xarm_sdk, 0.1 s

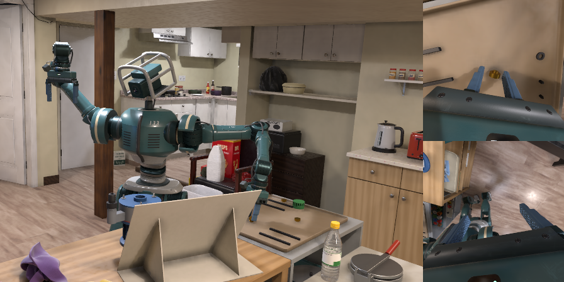R 297 -292 467, 0 0 -100, 0 -100 0, 110. L 251 542 33, 11 -15 -98, -83 -56 -1, 40. Base. Camera 1947 684 652, -97 -19 -18, -20 98 5
right.set_servo_cartesian([296.6, -292.0, 467.1, -180.0, 0.0, 0.0])
right.set_gripper_position(850)
left.set_servo_cartesian([250.8, 541.9, 33.4, -179.7, -10.5, -56.3])
left.set_gripper_position(309)
base.move(0.0, 0.0, 0.0)

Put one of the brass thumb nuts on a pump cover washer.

right.set_servo_cartesian([296.7, -292.0, 467.1, -180.0, 0.0, 0.0])
left.set_servo_cartesian([249.2, 544.4, 34.2, -180.1, -23.4, -56.2])
